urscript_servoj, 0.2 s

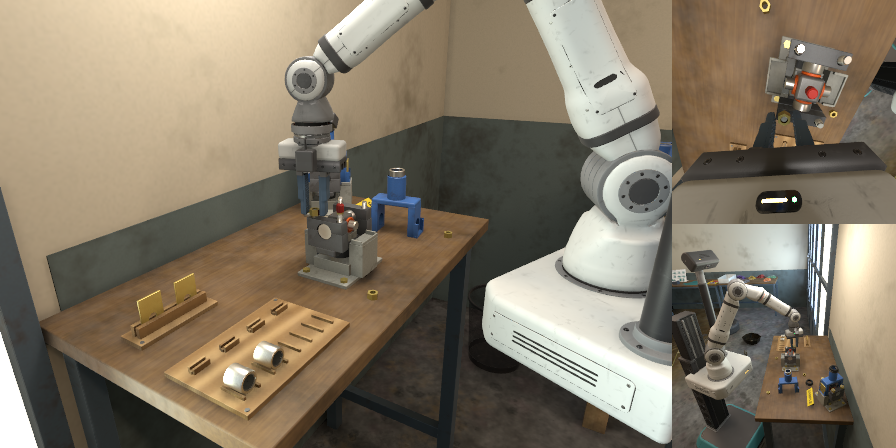R joints -43 23 105 0 51 94, 427 347 135, 0 0 -100, -78 -63 0, 24. Torso joints 484. Base. Camera -253 770 407, 77 -53 -36, -57 -82 -2
servoj([-0.7567, 0.4003, 1.8405, -0.0006, 0.8979, 1.6457])
rq_move(199)
set_torso([0.484])
set_base([0.000, 0.000, 0.0000])

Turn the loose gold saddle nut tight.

servoj([-0.7561, 0.4009, 1.8401, 0.0011, 0.8979, 1.1293])
set_base([0.000, 0.000, 0.0002])
